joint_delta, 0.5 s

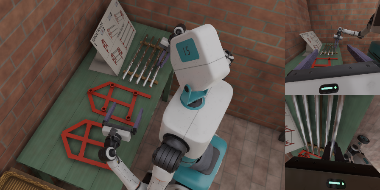R joints -4 60 16 101 -96 92 83, 399 -417 53, 19 39 -90, -95 -17 -27, 15. L joints -3 17 8 134 -83 78 -39, 343 56 236, 20 -98 -7, -97 -21 13, 128. Torso joints 306. Base. Camera -41 686 1424, 25 -51 -82, -86 -50 5

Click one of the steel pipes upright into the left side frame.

R664477399573507466370485 L499500500500500500499500
